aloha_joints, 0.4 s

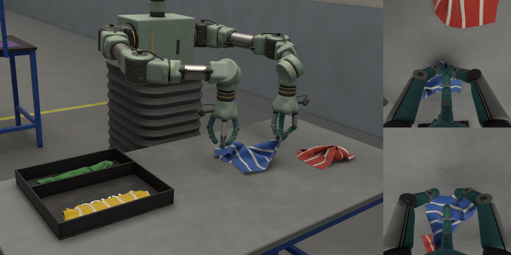R joints 86 17 -89 79 -129 108 65, 560 -63 97, -1 0 -100, -78 62 0, 35, tips 0 -26 147, 22 12 147, -22 12 146. L joints 90 22 -96 65 -119 101 32, 619 160 99, 0 0 -100, 93 36 0, 1, tips 0 7 146, 7 -6 146, -6 -5 147. Torso joints 395. Base. Camera 1636 -984 655, -76 56 -34, 58 81 4
[1.568, 0.386, -1.681, 1.134, -2.072, 1.763, 0.565, 0.01, 0.000, 0.007, 0.146, 0.007, -0.006, 0.146, -0.006, -0.005, 0.147, 1.493, 0.294, -1.548, 1.371, -2.250, 1.893, 1.141, 0.25, 0.000, -0.026, 0.147, 0.022, 0.012, 0.147, -0.022, 0.012, 0.146, 0.395, 0.000, 0.000, 0.000]

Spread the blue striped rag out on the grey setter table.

[1.547, 0.400, -1.681, 1.136, -2.077, 1.742, 0.565, 0.21, 0.000, -0.017, 0.130, -0.021, 0.012, 0.121, 0.024, 0.013, 0.120, 1.451, 0.071, -1.530, 0.943, -2.278, 1.844, 1.237, 0.25, 0.000, -0.025, 0.147, 0.022, 0.012, 0.147, -0.022, 0.012, 0.146, 0.395, 0.000, 0.000, 0.000]
